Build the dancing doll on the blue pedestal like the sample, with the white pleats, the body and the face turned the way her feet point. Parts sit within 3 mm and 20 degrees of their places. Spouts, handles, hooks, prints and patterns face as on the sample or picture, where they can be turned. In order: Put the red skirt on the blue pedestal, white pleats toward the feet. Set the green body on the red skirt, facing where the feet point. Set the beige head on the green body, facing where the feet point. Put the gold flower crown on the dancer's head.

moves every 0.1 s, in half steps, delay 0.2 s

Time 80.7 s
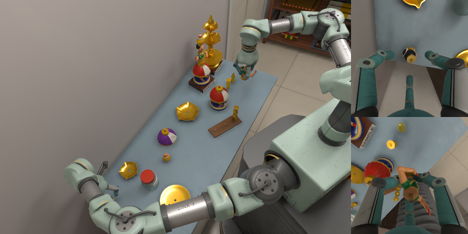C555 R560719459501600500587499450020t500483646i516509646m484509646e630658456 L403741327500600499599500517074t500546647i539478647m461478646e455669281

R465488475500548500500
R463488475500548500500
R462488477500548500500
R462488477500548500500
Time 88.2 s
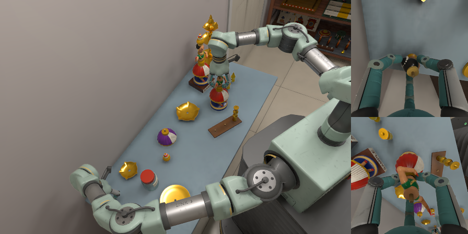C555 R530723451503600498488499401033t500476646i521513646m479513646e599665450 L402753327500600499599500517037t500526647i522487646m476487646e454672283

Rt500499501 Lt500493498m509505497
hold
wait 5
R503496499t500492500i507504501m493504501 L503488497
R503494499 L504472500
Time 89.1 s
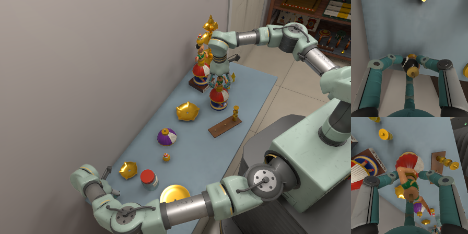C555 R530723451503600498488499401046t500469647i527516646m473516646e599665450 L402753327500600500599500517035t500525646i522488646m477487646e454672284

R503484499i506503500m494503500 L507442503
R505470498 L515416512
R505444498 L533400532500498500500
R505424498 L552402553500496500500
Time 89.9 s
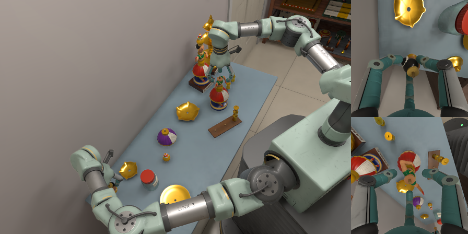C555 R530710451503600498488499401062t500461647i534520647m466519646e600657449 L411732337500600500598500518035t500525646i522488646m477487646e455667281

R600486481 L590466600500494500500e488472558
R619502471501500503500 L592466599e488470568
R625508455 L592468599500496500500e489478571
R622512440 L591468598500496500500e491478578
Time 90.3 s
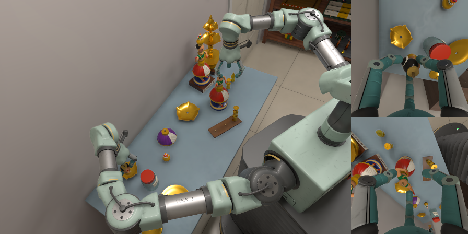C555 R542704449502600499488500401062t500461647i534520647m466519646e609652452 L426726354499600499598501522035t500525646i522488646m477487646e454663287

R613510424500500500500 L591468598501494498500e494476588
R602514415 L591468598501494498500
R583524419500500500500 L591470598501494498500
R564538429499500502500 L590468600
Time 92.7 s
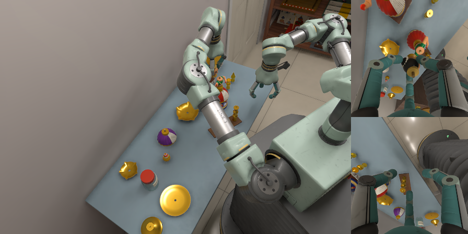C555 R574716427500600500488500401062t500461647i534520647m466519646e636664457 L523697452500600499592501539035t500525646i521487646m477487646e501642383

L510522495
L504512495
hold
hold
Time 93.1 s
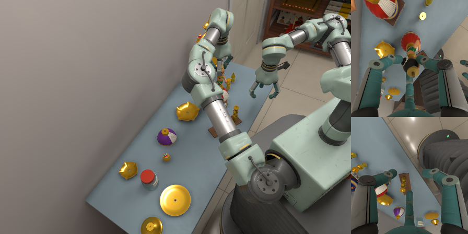C555 R574716426500600500488500401062t500461647i534520647m466519646e636664457 L529700452500600499592500539035t500525646i521487646m477487646e505644386

hold
hold
hold
hold
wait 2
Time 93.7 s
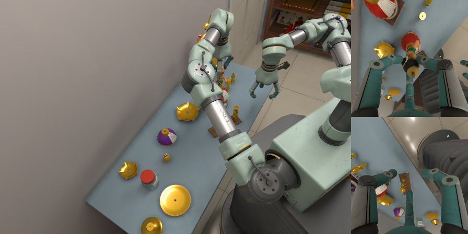C555 R574716427500600500488500401062t500461647i534520647m466519646e636664457 L529700452500600499592500539035t500525646i521487646m477487646e505644386

hold
R498498495 L496498494
L497500492
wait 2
R499496497
hold
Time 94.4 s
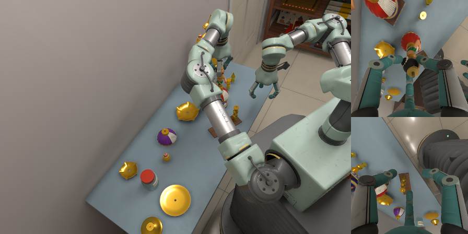C555 R573716426500600500488500401062t500461647i534520647m466519646e636664457 L529700452500600499592500539035t500525646i521487646m477487646e504644386

hold
L499498497501500498500
L497502501501500496500
L496504500
L498506499
L499508497
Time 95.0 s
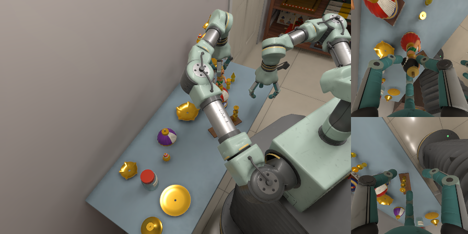C555 R573715426500600500488500401062t500461647i534520647m466519646e636664457 L529701452501600500592499539035t500525646i521487646m477487646e504644386

L500508496
L500508496
L500508496
L500506496
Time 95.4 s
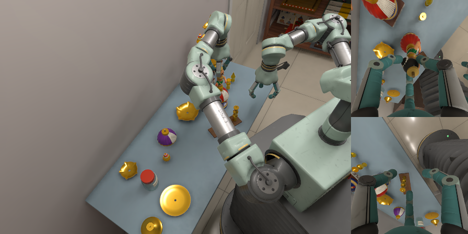C555 R573715426500600500488500401062t500461647i534520647m466519646e636664457 L528702452502600500592499539035t500525646i521487646m477487646e503646386

L500506496
hold
L499502497
L499500497
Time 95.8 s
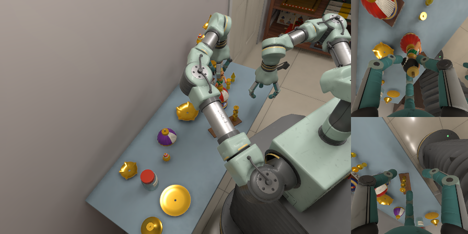C555 R573715426500600500488500401062t500461647i534520647m466519646e636664457 L528704452502600500592499539035t500525646i521487646m477487646e503647386

hold
hold
Lt500495498i495502499m507503498
L500496496t500499500i499501500m502501500
Lt500501500i501500500m499500500
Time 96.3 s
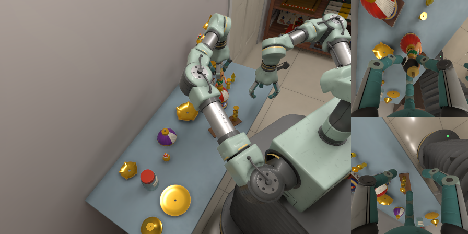C555 R573715426500600500488500401062t500461647i534520647m466519646e636664457 L528705452502600500592499539035t500525646i521487646m477487646e503647386

Lt500503500i502499500m498499500
Lt500503500i503498500m497498500
L500496496t500506500i505497500m495497500
L500486496t500513500i512493500m488493500
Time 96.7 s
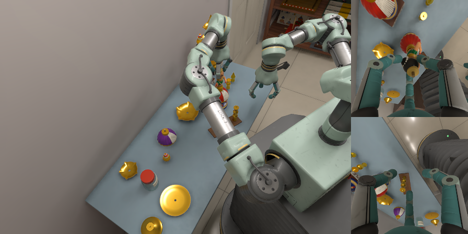C555 R573716426500600500488500401062t500461647i534520647m466519646e636664457 L528704452502600500592499539038t500527647i523487646m476486646e503647386

L500470496t500514500i512493500m489493500
L501444496
L502426494i505497500
L506426485
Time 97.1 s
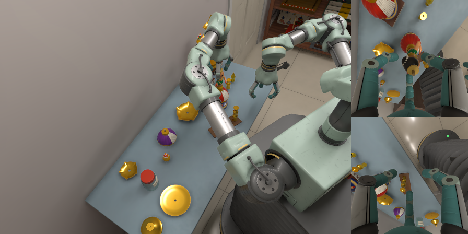C555 R573716426500600500488500401062t500461647i534520647m466519646e636664457 L528703452502600500592499539062t500539647i533481647m466481647e503646386

L507442471
L501474449
L487502428e429506462
L464526411e403520447
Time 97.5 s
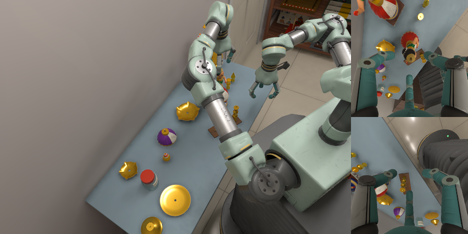C555 R574715426500600500488500401062t500461647i534520647m466519646e636664457 L529691451501600500592499539071t500544647i538478647m463478646e505639384

L443540398
L428546394
L419548395
L415548398
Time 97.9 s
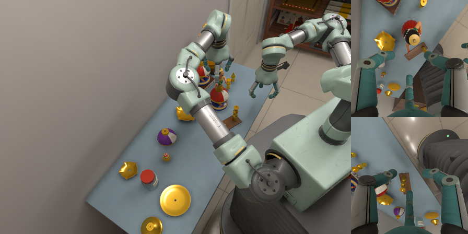C555 R573715426500600500488500401062t500461647i534520647m466519646e635664457 L524694437501600500592499539071t500544647i538478647m463478646e490640375

L412548401
L409548402499500502500
L409548404
L409548404
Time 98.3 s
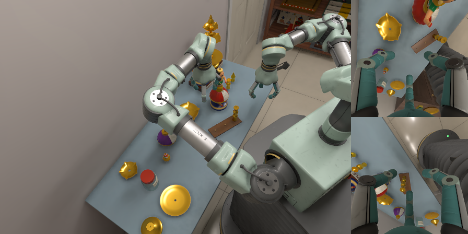C555 R573715426500600500488500401062t500461647i534520647m466519646e636664457 L509703420502600500592498539071t500544647i538478647m463478646e472645359

L410548407
L408546406
L410546407
L410548407
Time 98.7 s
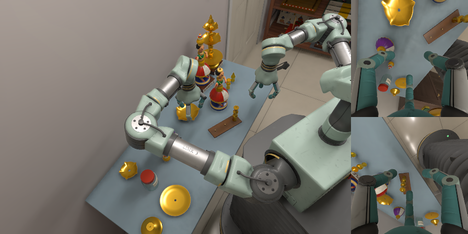C555 R573715426500600500488500401062t500461647i534520647m466519646e636664457 L493712404501600500592499539071t500544647i538478647m463478646e460651341

L411554409
L415564415
L423578423
L441590438
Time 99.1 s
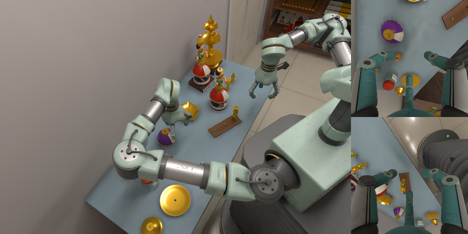C555 R573715426500600500488500401062t500461647i534520647m466519646e636664457 L476721388501600500592499539071t500544647i538478647m463478646e453657321

L456598453
L475586471
L489566485
L498536495
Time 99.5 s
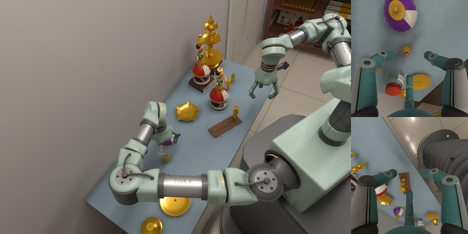C555 R573715426500600500488500401062t500461647i534520647m466519646e636664457 L464736377501600500592499539071t500544647i538478647m463478646e451665308

L503514499
hold
hold
hold
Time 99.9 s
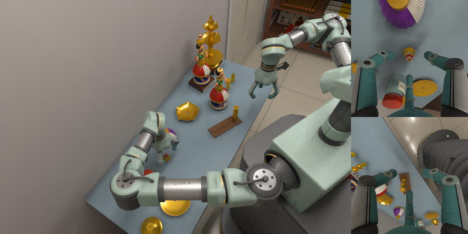C555 R573715426500600500488500401062t500461647i534520647m466519646e636664457 L462745375501600500592499539071t500544647i538478647m463478646e451669307

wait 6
L504496501
hold
L504496501
hold
hold
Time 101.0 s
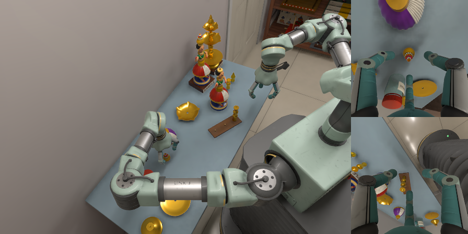C555 R573715426500600500488500401062t500461647i534520647m466519646e636664457 L463745375501600500592499539071t500544647i538478647m463478646e451669307

L502510501t500492500i493504500m506504500
L502526501t500488500i490506500m510506500
L502548501t500488500i490506500m510506500
L502562501t500487500i489506500m510506500
L502558501t500488500i489506500m510506500
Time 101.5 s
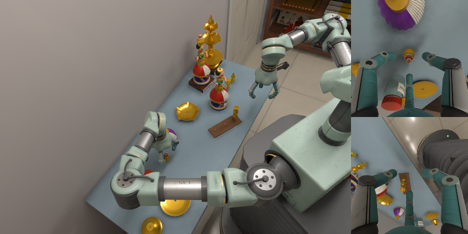C555 R573715426500600500488500401062t500461647i534520647m466519646e636664457 L463747375501600500592499539059t500537647i533481647m467481647e451670308

L502546501t500498499i497502499m502501499
L503526499t500495498i493504497m507504497
Lt500499500i499501500m502501500
Lt500496499i496502499m504502499
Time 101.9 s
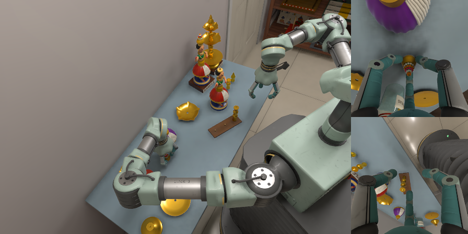C555 R573715426500600500488500401062t500461647i534520647m466519646e636664457 L463757376501600500592499539033t500524647i522487647m478487646e451675310

Lt500493498i492505497m508505497
Lt500491497i488507496m511507496
hold
Li489506496
Lm511506496
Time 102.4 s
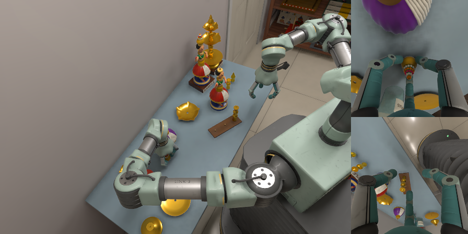C555 R573715426500600500488500401062t500461647i534520647m466519646e636664457 L463758376501600500592499539031t500522646i520488646m479488646e451676310

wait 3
L503488499
L503472499
L506444502
L510418508
L526400521
